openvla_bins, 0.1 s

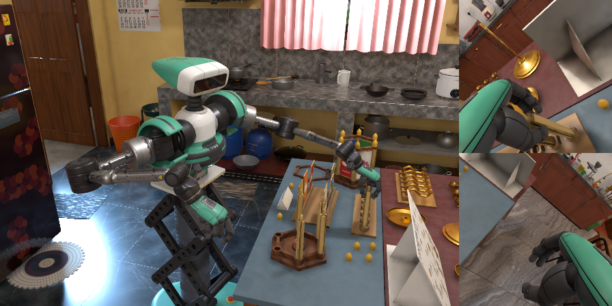R -39 243 1188, 1 92 40, 95 11 -29, 34, tips 15 22 124, 24 71 125, 6 71 125, -10 40 66, -21 39 60. L 573 173 1679, 6 91 42, -97 -4 24, 19, tips 16 -28 125, 21 -65 126, 4 -59 127, -10 -41 66, -22 -39 60. Base. Camera 1031, -2 -92 -40

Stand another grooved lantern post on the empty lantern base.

128 128 128 128 128 128 92 128 128 128 128 128 128 128 128 128 128 128 128 128 128 128 128 123 126 128 128 128 9 128 126 129 128 128 128 128 128 128 128 128 128 128 128 128 128 128 128
